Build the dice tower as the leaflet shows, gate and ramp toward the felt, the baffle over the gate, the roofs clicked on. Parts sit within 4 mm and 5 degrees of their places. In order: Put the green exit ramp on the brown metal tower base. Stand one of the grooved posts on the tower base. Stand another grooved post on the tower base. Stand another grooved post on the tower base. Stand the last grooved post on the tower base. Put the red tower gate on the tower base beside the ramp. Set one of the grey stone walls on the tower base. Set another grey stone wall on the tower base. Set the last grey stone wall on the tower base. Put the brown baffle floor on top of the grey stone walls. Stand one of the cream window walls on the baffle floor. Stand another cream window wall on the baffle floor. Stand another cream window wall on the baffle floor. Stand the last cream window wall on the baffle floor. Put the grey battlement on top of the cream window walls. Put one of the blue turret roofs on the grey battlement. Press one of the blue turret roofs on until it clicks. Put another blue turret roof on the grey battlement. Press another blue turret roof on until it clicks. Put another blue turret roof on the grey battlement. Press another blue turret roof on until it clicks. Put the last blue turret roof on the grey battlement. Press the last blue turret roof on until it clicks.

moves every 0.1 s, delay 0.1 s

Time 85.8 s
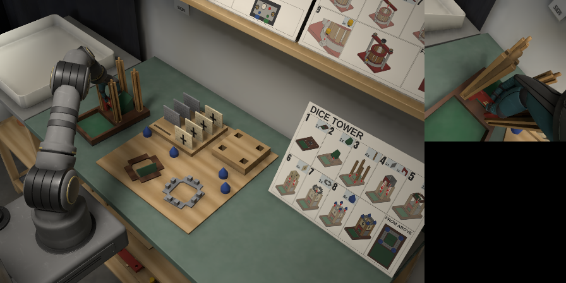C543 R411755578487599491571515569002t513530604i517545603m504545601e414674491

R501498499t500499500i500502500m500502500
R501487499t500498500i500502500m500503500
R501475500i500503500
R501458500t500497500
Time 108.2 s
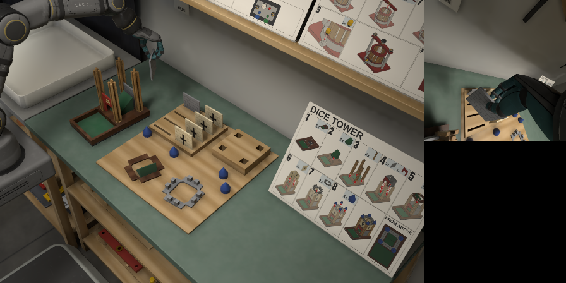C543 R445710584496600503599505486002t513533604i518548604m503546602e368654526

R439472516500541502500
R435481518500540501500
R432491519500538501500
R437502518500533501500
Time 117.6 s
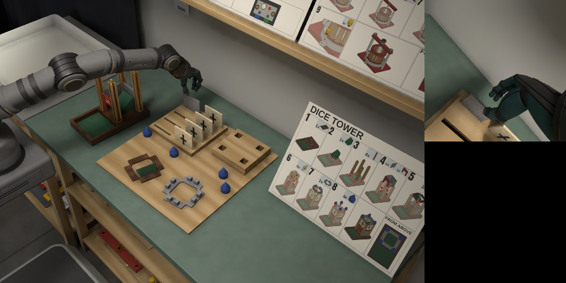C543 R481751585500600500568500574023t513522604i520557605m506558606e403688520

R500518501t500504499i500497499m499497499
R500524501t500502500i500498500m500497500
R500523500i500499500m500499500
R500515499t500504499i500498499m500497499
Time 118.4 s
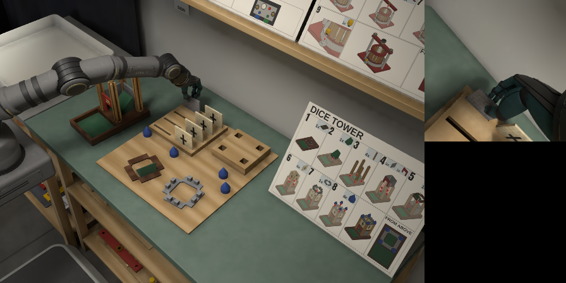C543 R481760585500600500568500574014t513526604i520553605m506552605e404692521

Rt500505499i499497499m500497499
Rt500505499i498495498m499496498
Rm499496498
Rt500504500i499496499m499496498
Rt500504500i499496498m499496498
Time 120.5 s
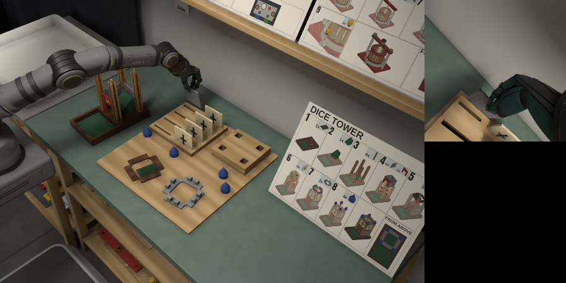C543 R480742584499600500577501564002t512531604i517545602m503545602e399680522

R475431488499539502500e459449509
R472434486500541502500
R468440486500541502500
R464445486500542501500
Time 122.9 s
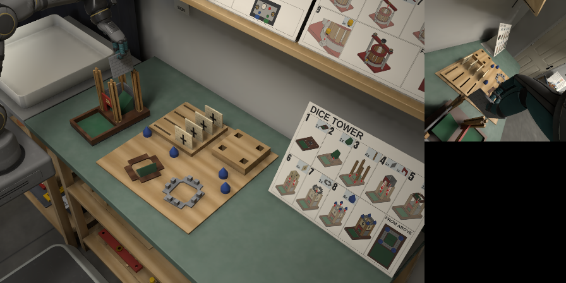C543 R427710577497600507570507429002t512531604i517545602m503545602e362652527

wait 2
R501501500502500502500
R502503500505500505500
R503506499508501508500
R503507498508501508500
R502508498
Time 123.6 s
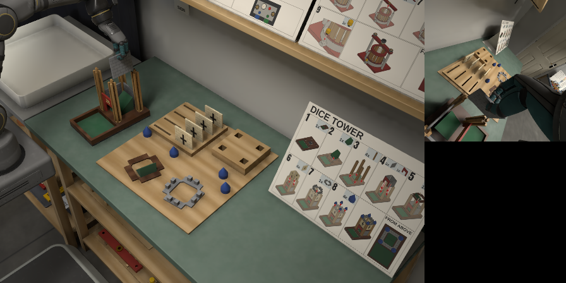C543 R427711577492599512569514429002t512531604i517545602m503545602e363652526

R501507499
R500507500
R500507500
R500508500
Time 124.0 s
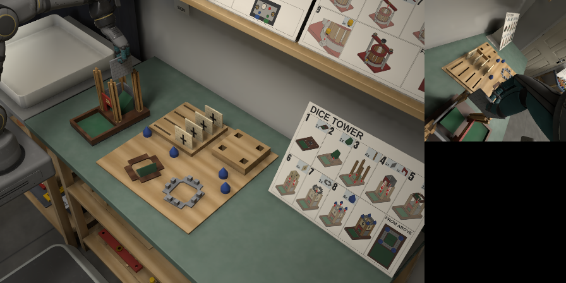C543 R427714577489598515568519429002t512531604i517545602m503545602e363652526

R501507500
R501505500
hold
hold
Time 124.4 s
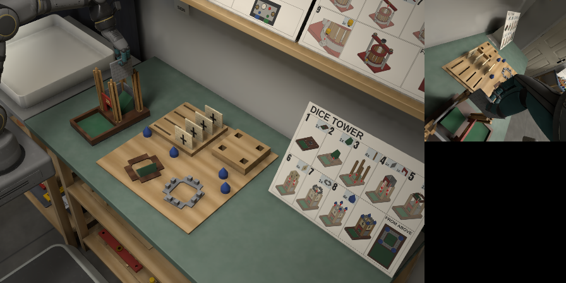C543 R427716577489598515568519430002t512531604i517545602m503545602e363652526

hold
R500509499
R500519499
R500533499500499499500
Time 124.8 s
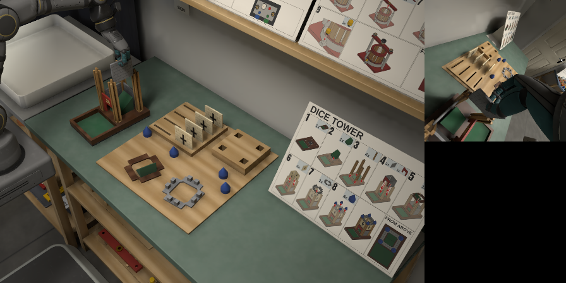C543 R427718577489598515568519430002t512531604i517545602m503545602e363653527

R501542500
R501549500499499499500
R501552499
R500553499
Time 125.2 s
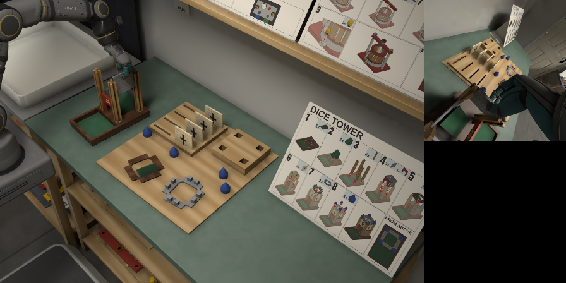C543 R427735577489598514569518430002t512531604i517545602m503545602e365655530

R500552499
R500548499
R501543499e511512511
R501533499
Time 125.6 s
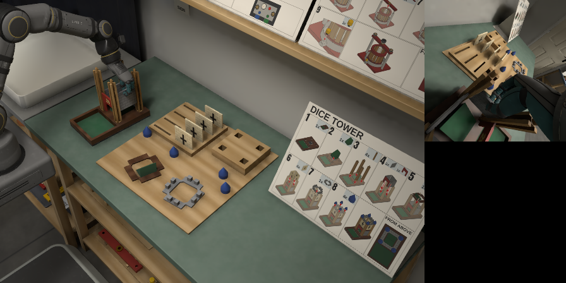C543 R427750577489598514569518430002t512531604i517545602m503545602e368659534

R500523499
R500513500
hold
hold
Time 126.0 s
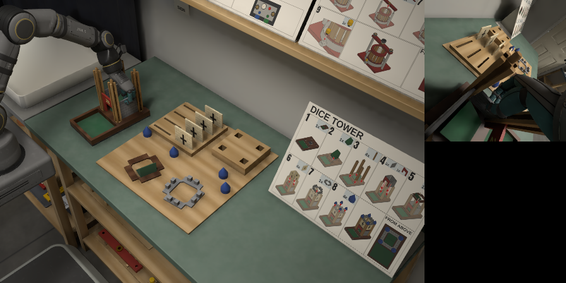C543 R427755577489598514569518430002t512531604i517545602m503545602e370661536

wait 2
R501502500t500504499i500498499m500499499
Rt500501500i500500501m500500501
Rt500499500i500501500m500501500
R500499499t500499500i500502500m500502500
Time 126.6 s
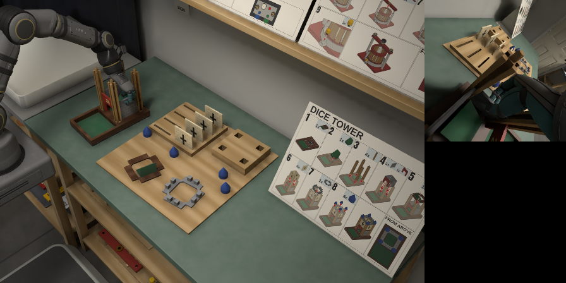C543 R427755577489598514569518430004t512529605i517546602m503545602e370661536

R500493499t500498500i500503500m500503500
R500486499t500497499i500503500m500503500
R501476500t500489500i501512502m500511502
R502470499t501484500i501519503m501517503
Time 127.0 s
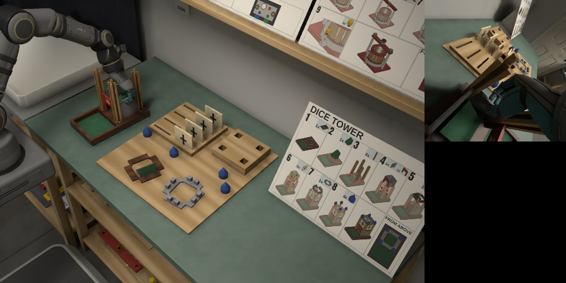C543 R427752577489598514569518430013t512525604i517551603m503550602e369660535

R507468495499497500500t501481500i502524503m501522503
R514470489498492500500t500481500i501522502m502522502
R526471478496485500500t500481500i501518501m501521501
R536472467495478500500t500486500
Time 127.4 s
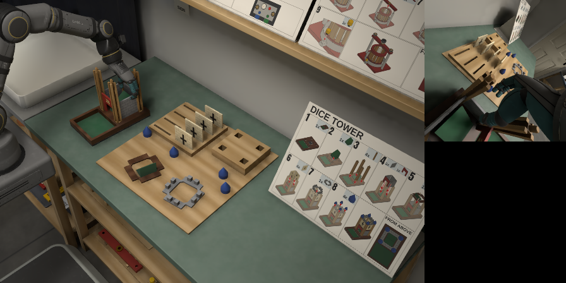C543 R431742574489599512574516435063t512503605i519580606m505577606e368656531

R542475455493471500500i501506499
R542481447492466499500i501501499
R538490441491464498500
R531499439491463497500
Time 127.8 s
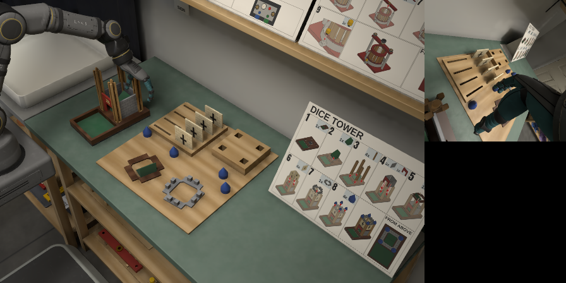C543 R444736558487599500592512462077t513495605i520584605m505584606e368652522

R524509438491462496500m501500500
R517517438492462496500
R510526437492462495500
R504532437493463495500
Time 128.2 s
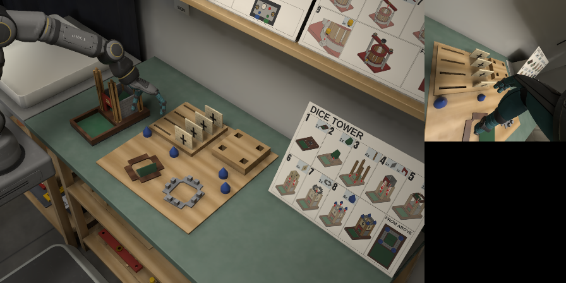C543 R450740538494599486600506503077t513495605i520584605m506584606e367649513

R499538439493465494500
R494541444495468494500
R491539454496474495500
R490535464498480496500
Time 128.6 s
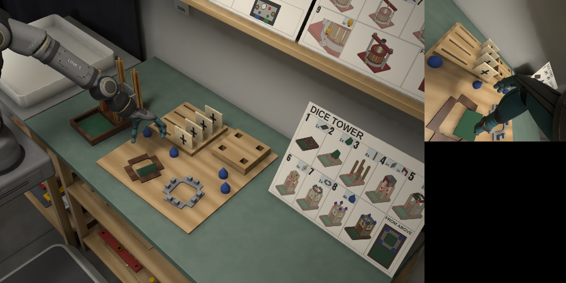C543 R450752519507598480592501538077t513495605i520584605m506584606e369649509

R493528477499487498500
R496522487499493499500
hold
R500507498
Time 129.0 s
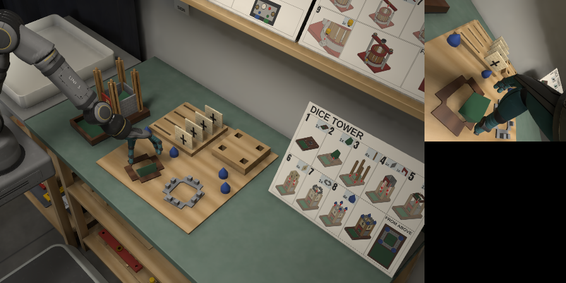C543 R448760513511597479587500549077t513495605i520584605m506584606e374652511

R500502500
hold
hold
hold
hold
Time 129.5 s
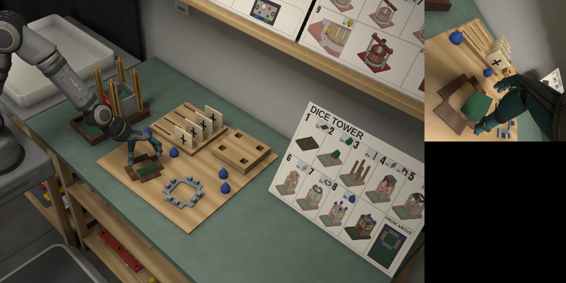C543 R448761513511597479587500549077t513495605i520584605m506584606e374652512

R501507501500499499500t500504500i500494501m500496500
R501515501500498499500i500494501
R501523501i500495500m500496500
R500526500t500503500i500497500m500496500
R500524500t500503500i500497500m500496500
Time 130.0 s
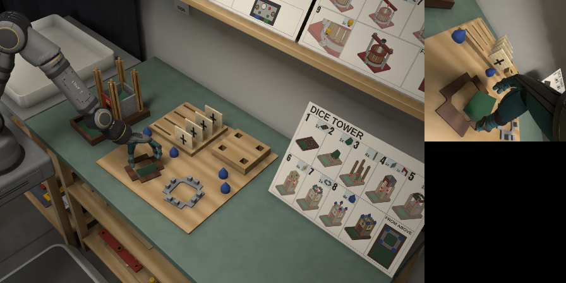C543 R448766513512597479586500550068t513499605i520578606m506580606e378656516

R500519500t500503500i500496500m500496500
Rt500503500m500495500
R500506500t500503500i500497500m500495500
Rt500503500i500497500m500495500
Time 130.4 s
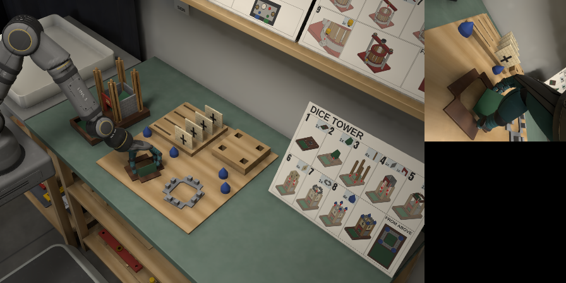C543 R448772513513597479586499550059t513503605i520574606m506574606e382659519

R500501500t500503500i500497500m500495500
Rt500503500i500497500m500495500
Rt500500499i500496500m500500499
Rt500498500
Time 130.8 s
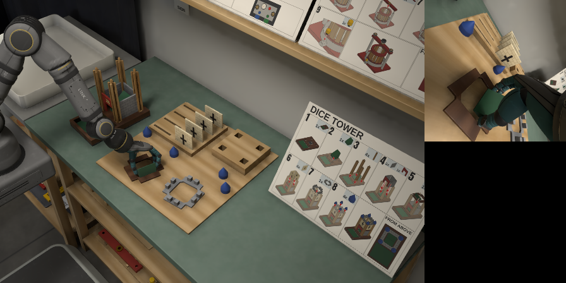C543 R448772513513597479586499550055t513503604i520570606m506571605e382659519

Rt500502500i500500499m500498499
Rt500511500i499498499m500494499
Rt501519499i499495500m500491499
Rt501520499i499492500m499490499
Rt501520498i499490499m499488498
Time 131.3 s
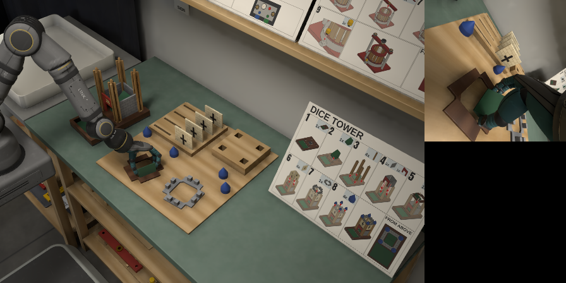C543 R448772513513597479586499550051t513506605i520570605m506570605e382659519

hold
hold
R500496500t500520498
R500491501
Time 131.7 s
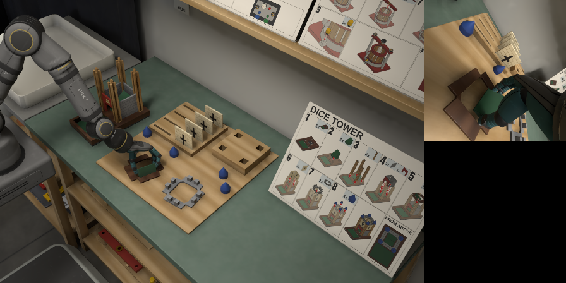C543 R448772513513597479586499550051t513506605i519569605m505569605e382659519

R501480504500503500500
R502469508500507500500
R504456518499513500500
R504446527499519500500
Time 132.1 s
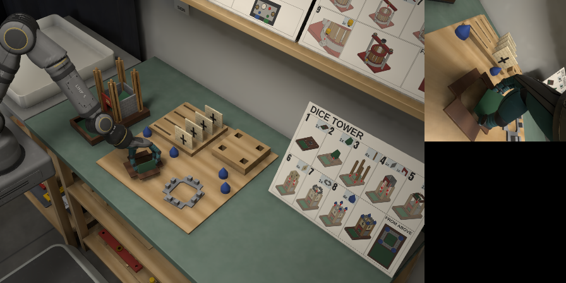C543 R448765514512597479588499547051t513506605i519569605m505569605e375654517

R502442538500523501500
R500442544501526501500e454490521
R497443549501529501500e460496523
R496443553500532500500e467501523
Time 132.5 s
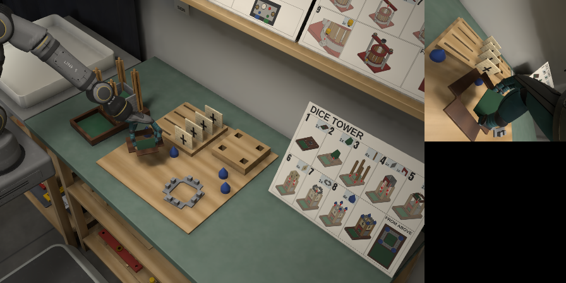C543 R448748525505597477597500524051t513506605i519569605m505569605e361650522

R492444557499535500500
R487447561499536500500
R481452564499537500500
R475457566499537500500
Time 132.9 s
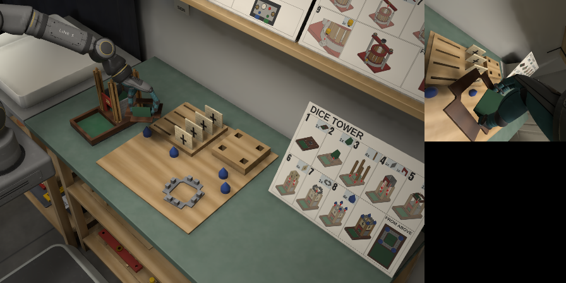C543 R445730543496597476599501486051t513506605i519569605m505569605e354652530

R467465567499536500500
R460473566499534500500
R455484562500532500500t499520498i500491500
R451493557500528500500
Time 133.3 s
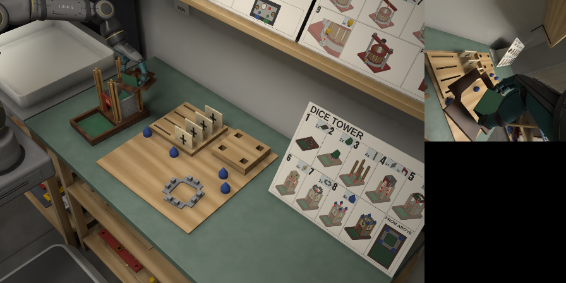C543 R435719564488597479586500449051t513506605i519569605m505569605e353660542

R453502548500523501500
R458508537499518501500
R469512525499513501500
R480514514
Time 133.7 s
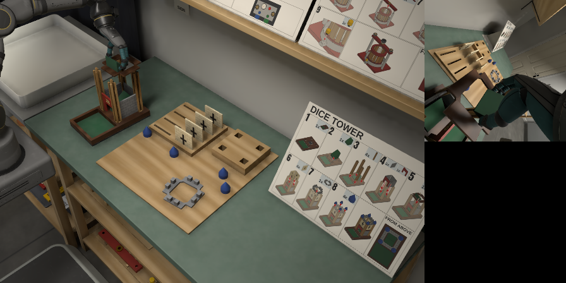C543 R419719581482597483569500428051t512506605i520569606m505569605e352667550

R490512506500504500500
hold
hold
hold
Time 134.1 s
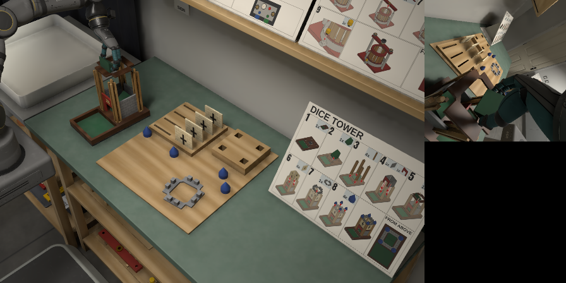C543 R416722582482597484567500425051t512506605i520569606m505569605e351669551

hold
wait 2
Rt502520498
hold
hold
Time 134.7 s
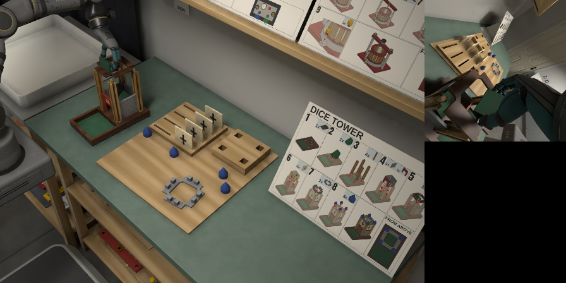C543 R416723582482597484567500425051t512506605i520569606m505569605e351669551

hold
R502500499
R502502499500501499500
R502505499500501498500
R501507500
R501507500
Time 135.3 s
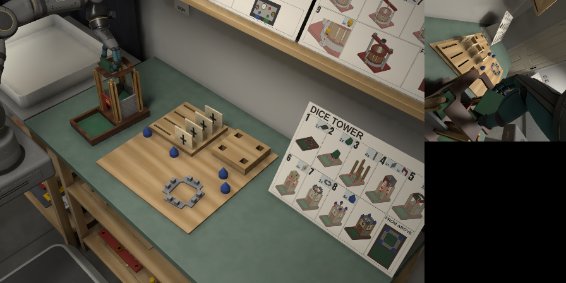C543 R416723582483597484566499425051t513506605i520569606m505569605e351669551

R501507500500500499500
R501507499
R501507499
R501507499
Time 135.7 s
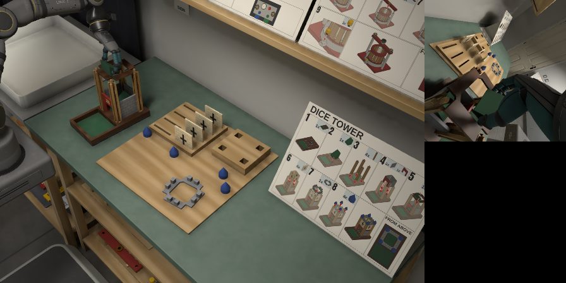C543 R416726582484597484566498425051t513506605i520569606m505569605e351670552

R501506499
hold
hold
hold
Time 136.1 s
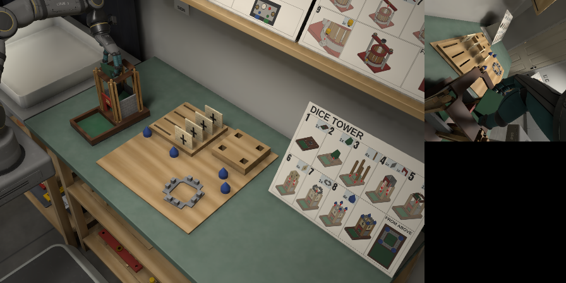C543 R417728582484597484566498425051t513506605i520569606m505569605e351670552

R501499500
R501494500
R501488500
R500485499
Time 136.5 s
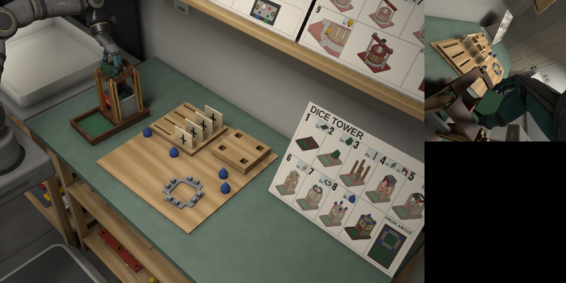C543 R417726582484597484566498425051t513506605i520569606m505569605e351670552

R500485499
R500489499
hold
hold
